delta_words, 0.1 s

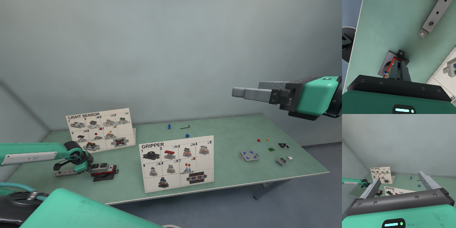R 201 131 256, -51 32 80, 86 11 51, 110. L -487 702 318, 0 100 1, -41 -1 91, 9. Base. Head 15 40. Camera 1638, 0 64 77, 100 0 0

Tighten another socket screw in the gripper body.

R right 0 tipaway 0 L away 4 cw 30 close 9 B500500500
